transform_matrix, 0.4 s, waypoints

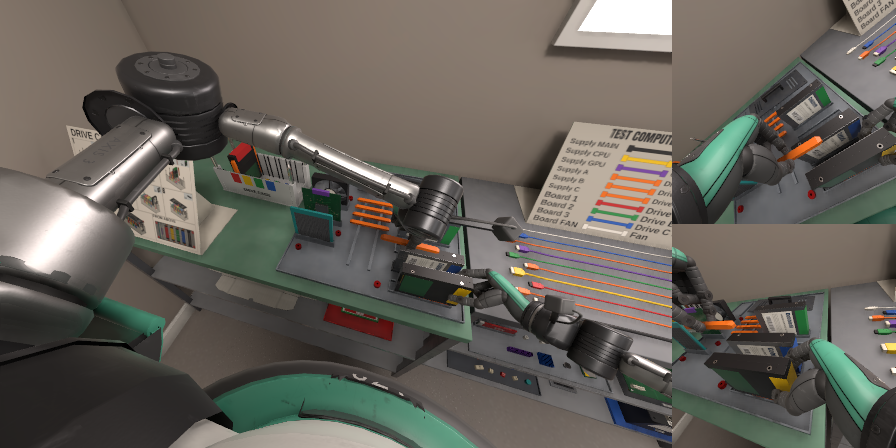R 370 -174 67, -1 77 -64, 100 -1 -3, 20, tips 15 27 124, 24 62 125, 7 63 124, -10 43 56, -22 42 51. L 403 -50 167, -3 0 -100, -100 1 3, 0, tips 15 -36 124, 16 -58 126, 7 -45 63, -10 -42 57, -22 -41 51. Base. Head 17 49. Camera 87 22 565, 61 19 -77, 28 -96 -1
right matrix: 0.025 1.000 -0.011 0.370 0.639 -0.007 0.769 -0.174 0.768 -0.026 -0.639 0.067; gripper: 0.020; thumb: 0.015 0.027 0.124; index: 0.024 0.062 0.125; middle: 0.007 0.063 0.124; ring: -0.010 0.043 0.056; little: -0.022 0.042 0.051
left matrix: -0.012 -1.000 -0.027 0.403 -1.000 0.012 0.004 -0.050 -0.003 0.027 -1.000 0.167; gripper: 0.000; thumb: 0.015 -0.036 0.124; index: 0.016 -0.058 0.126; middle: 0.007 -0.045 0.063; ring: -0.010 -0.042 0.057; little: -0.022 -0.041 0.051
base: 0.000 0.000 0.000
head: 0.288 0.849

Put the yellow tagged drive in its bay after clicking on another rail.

right matrix: 0.024 1.000 -0.012 0.369 0.642 -0.006 0.767 -0.174 0.767 -0.026 -0.642 0.067; gripper: 0.006; thumb: 0.017 0.054 0.115; index: 0.021 0.049 0.121; middle: 0.006 0.051 0.119; ring: -0.010 0.044 0.055; little: -0.021 0.042 0.051
left matrix: -0.003 -0.999 -0.035 0.375 -1.000 0.003 0.001 -0.114 -0.001 0.035 -0.999 0.146; thumb: 0.017 -0.048 0.121; index: 0.018 -0.045 0.122; ring: -0.011 -0.042 0.057; little: -0.021 -0.040 0.052
head: 0.287 0.847
